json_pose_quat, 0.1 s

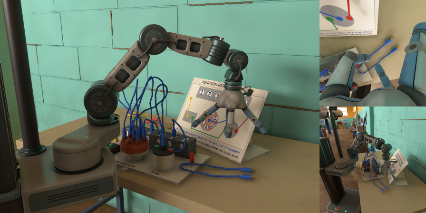R 596 -44 132, -4 3 -100, -58 -82 0, 25, tips 0 -22 158, 124 0 138, 0 22 157, -124 0 138. Base. Camera -78 -905 529, 41 87 -27, 90 -43 -2
{"arm": {"position": [0.596, -0.044, 0.132], "rotation": [0.008, -0.953, 0.303, 0.026], "gripper": 0.025, "thumb": [0.000, -0.022, 0.158], "index": [0.124, 0.000, 0.138], "middle": [0.000, 0.022, 0.157], "ring": [-0.124, 0.000, 0.138]}, "base": [0.000, 0.000, 0.000]}

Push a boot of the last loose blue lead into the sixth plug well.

{"arm": {"position": [0.613, -0.076, 0.094], "rotation": [0.003, -0.952, 0.307, 0.009], "middle": [0.000, 0.022, 0.158]}}
